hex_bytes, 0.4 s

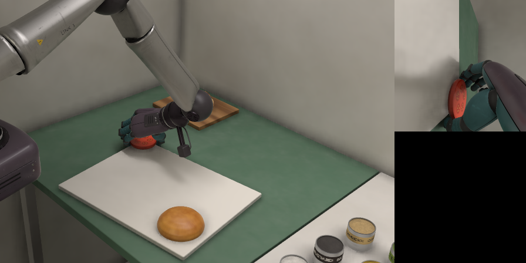R -112 776 1315, -12 77 62, -99 -5 -12, 66, tips 16 6 124, 21 86 125, 4 87 125, -13 87 122, -27 84 111. Base. Camera 1653, 2 49 87, 100 -4 0

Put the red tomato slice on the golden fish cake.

78D80C7678008008008017FE81A8028017F18028007DD8018007D28008037CC802800800800
